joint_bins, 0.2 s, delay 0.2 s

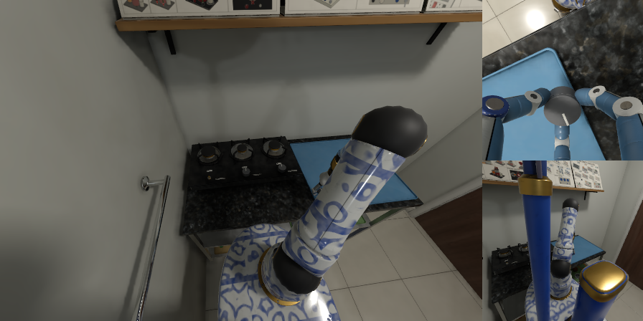R joints 45 29 -1 117 0 33 -80, 346 -291 77, 0 -1 -100, 82 58 -1, 32, tips 0 -24 146, 20 12 146, -22 12 146. Torso joints 581. Base. Camera 17 141 761, 64 -9 -76, -13 -99 0

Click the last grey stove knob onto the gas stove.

104 118 132 138 127 128 155 31 128 128 128 128 128 128 128 128 128 128 128 128 128
